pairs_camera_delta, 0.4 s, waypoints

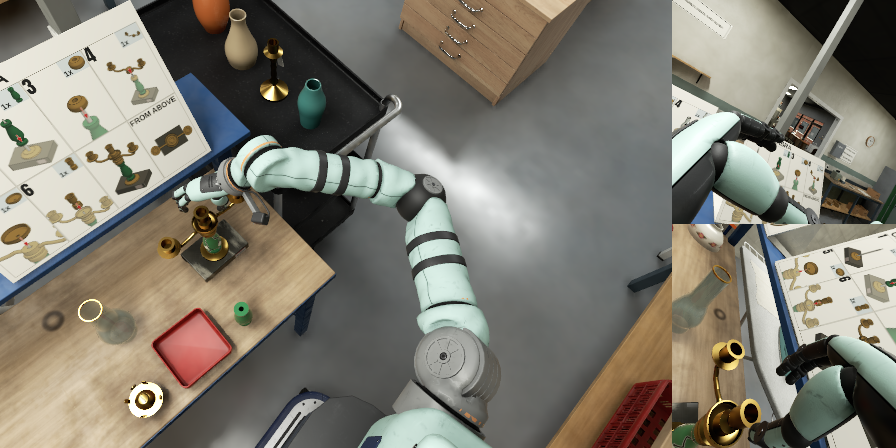R -251 -34 872, -25 31 92, -97 -4 -25, 51, tips 13 9 105, 20 73 106, 5 73 105. L -398 246 414, 61 -66 44, 71 70 7, 81, tips 13 10 103, 18 -89 104, 3 -89 105. Base. Camera 1952, 11 -41 -91

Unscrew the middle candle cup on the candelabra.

R: position x=-22 y=-7 z=+19 rotation rx=-4.5 ry=+6.0 rz=-6.9 grip=+1 thumb thumb_x=+0 thumb_y=-3 thumb_z=+0 index index_x=+0 index_y=-1 index_z=+0 middle middle_x=+0 middle_y=-2 middle_z=+0 | L: position x=+0 y=+0 z=+0 rotation rx=+0.1 ry=+0.1 rz=-0.2 | base forward=+1 left=+0 turn_left=+0.0
